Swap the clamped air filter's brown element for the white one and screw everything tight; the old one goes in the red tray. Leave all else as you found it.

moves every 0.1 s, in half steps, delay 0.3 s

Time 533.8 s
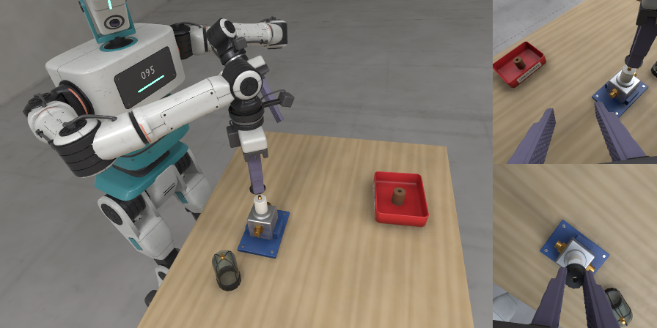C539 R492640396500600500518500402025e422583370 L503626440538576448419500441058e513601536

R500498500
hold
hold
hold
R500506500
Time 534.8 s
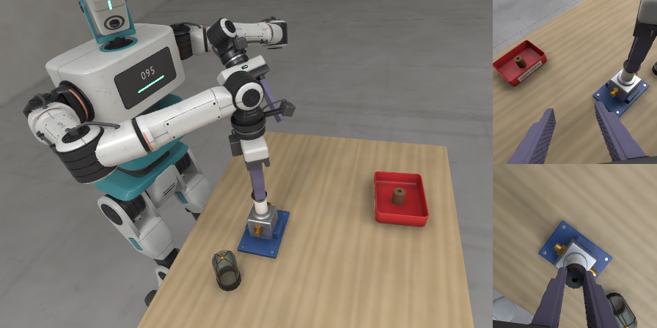C539 R492644395500600501518501402025e422585370 L503626440538577448420500441058e513601536

R500502500500570500500
R500502500500598500500 L500500500
R498502501500610500500e498488501
R498502501500612500500
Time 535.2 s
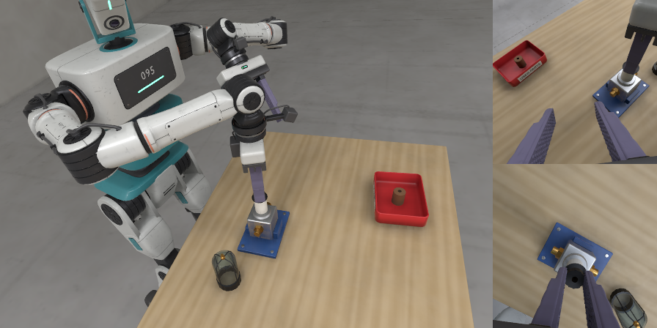C539 R492645395500600500487500401025e422585370 L503626440538577448419500441058e513601536

R498502501500612500500
R498502501500614500500
R498502501500614500500
R498502501500612500500
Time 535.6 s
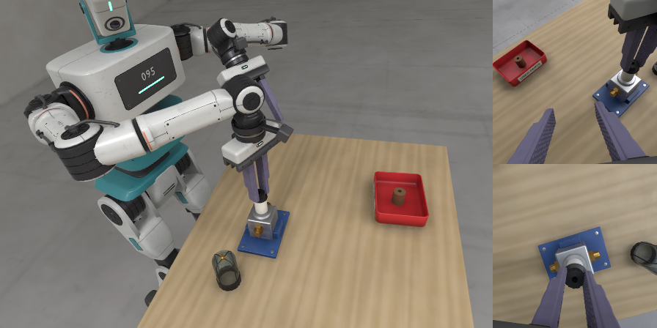C539 R492645395500600500417500445025e422583370 L503626440538577448420500441058e513601535

R499502503500612500500
R499502503500614500500
R499502503500614500500
R499502503500612500500e498490501
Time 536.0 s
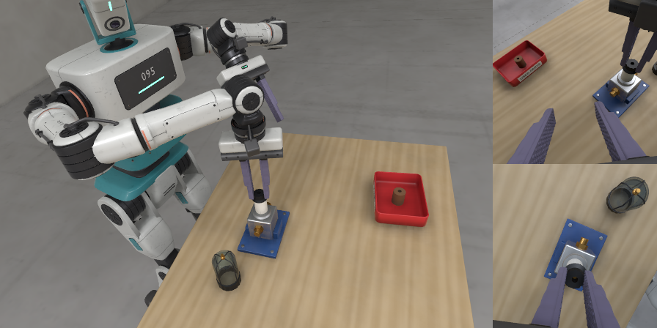C539 R492645395500600500404500528025e422582370 L503626440538577448419500441058e513601535

R499502503500612500500
R499502503500612500500
R501502502500612500500
R501502502500614500500
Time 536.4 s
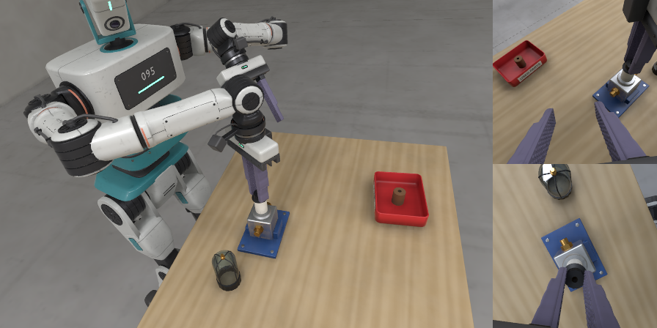C539 R492645395500600500460500592025e421580370 L503626440538577448419500441058e513601535

R501502502500614500500e497484503
R501502502500612500500
R501502502500612500500
R501502502500612500500
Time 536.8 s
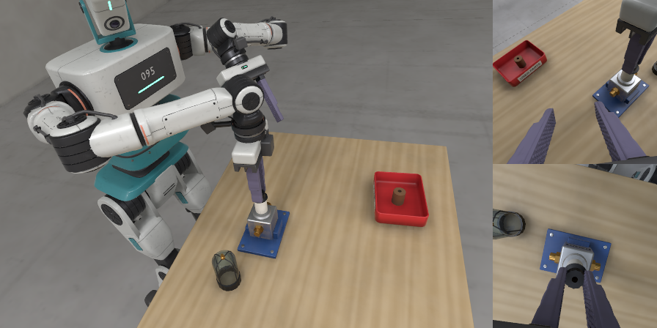C539 R492645395500600500544500590025e421578371 L503626440538577448419500441058e513601535

R501502502500614500500
R501502502500614500500
R500502500500612500500
R500502500500612500500
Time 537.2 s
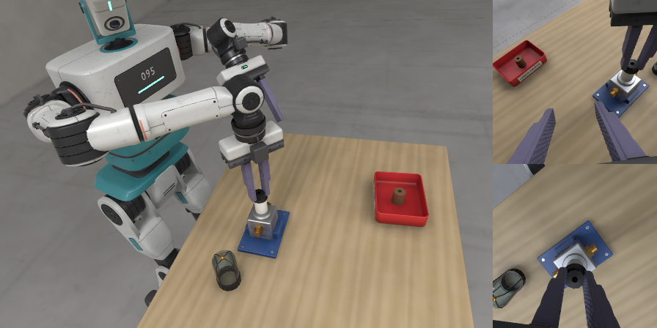C539 R492645395500600500597500524025e421576371 L503626440538577448420500441058e513601535

R500502500500612500500
R500502500500606500500
R500502500500566500500
hold
